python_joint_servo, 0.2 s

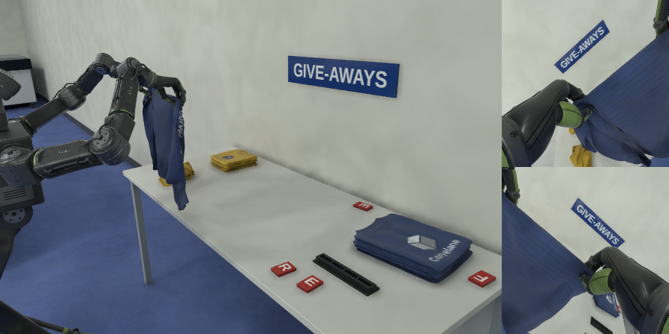R joints 106 45 -61 92 68 -81 34, 578 -219 550, 38 7 -92, 91 15 39, 0, tips 19 48 120, 21 64 127, 3 60 126, -13 54 122, -28 55 109. L joints 110 18 -67 83 58 -85 51, 583 11 547, 37 -8 -93, -91 17 -38, 1, tips 20 -46 121, 22 -64 127, 5 -60 126, -13 -53 122, -28 -55 109. Torso joints 467. Base. Camera -37 -1601 828, 53 78 -34, 82 -57 -3
right.servo_j([1.858, 0.793, -1.068, 1.597, 1.181, -1.415, 0.591])
right.gripper.move(0.000)
right.move_thumb(0.019, 0.048, 0.120)
right.move_index(0.021, 0.064, 0.127)
right.move_middle(0.003, 0.060, 0.126)
right.move_ring(-0.013, 0.054, 0.122)
right.move_little(-0.028, 0.055, 0.109)
left.servo_j([1.924, 0.307, -1.174, 1.443, 1.012, -1.478, 0.896])
left.gripper.move(0.001)
left.move_thumb(0.020, -0.046, 0.121)
left.move_index(0.022, -0.064, 0.127)
left.move_middle(0.005, -0.060, 0.126)
left.move_ring(-0.013, -0.053, 0.122)
left.move_little(-0.028, -0.055, 0.109)
torso.move(0.467)
base.move(0.000, 0.000, 0.000)

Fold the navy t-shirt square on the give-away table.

right.servo_j([1.858, 0.793, -1.068, 1.596, 1.182, -1.416, 0.590])
right.move_thumb(0.021, 0.079, 0.100)
right.move_index(0.019, 0.032, 0.113)
right.move_middle(0.004, 0.046, 0.119)
right.move_ring(-0.013, 0.052, 0.122)
left.servo_j([1.923, 0.305, -1.174, 1.443, 1.011, -1.478, 0.897])
left.gripper.move(0.000)
left.move_thumb(0.021, -0.080, 0.099)
left.move_index(0.020, -0.034, 0.113)
left.move_middle(0.005, -0.046, 0.119)
left.move_ring(-0.012, -0.053, 0.121)
